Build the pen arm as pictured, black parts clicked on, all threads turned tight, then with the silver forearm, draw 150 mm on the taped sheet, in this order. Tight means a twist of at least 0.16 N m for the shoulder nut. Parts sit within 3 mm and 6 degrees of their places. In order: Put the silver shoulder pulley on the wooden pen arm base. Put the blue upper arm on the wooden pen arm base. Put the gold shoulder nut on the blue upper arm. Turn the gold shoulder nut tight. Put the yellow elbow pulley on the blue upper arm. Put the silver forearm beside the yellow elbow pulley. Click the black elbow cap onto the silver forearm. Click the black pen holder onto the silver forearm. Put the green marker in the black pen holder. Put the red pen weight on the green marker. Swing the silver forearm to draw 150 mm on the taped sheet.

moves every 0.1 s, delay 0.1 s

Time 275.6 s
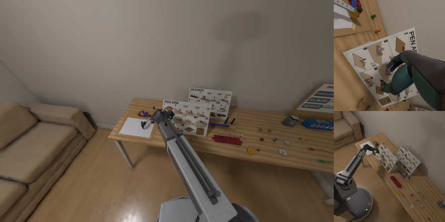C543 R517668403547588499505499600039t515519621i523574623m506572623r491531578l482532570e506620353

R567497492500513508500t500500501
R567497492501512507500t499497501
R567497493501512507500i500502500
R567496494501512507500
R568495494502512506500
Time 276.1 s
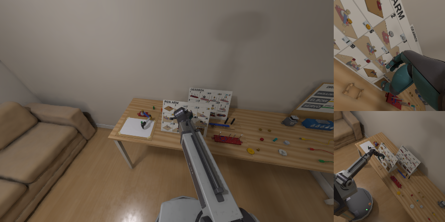C543 R551666399532594491527500596040t515520622i524575623m506575623r491531578l482532570e535617352

R568495494502511505500
R567495495502510505500
R567496496502510505500
R567496496503510505500
R567497497503509505500
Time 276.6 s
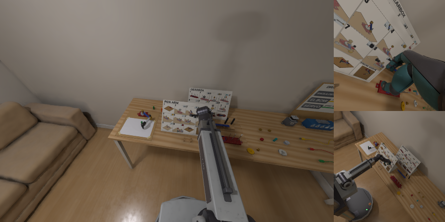C543 R585664396520597490545500589040t515520622i524575623m506575623r491531578l482532570e563614350

R567498497503509504500
R567500497502509504500
R567503496502508504500
R567506496503508503500
R566508495503508502500
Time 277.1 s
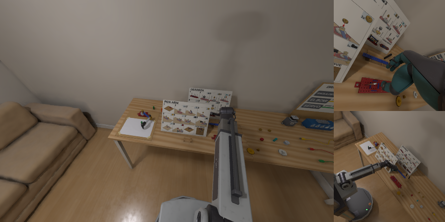C543 R619665394510599492558501582040t515520622i524575623m506575623r491531578l482532570e592614350

R565510495503507502500
R565513494502506502500
R564516493502506502500
R564517493502506502500
R563518492502506502500
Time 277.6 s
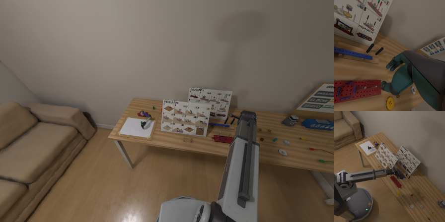C543 R652672391504600495567501574040t515520622i524575623m506575623r491531578l482532570e621620349

R562520492502505501500
R562521492502504501500
R562522492502504501500
R561523492501504501500
R560523492501504500500
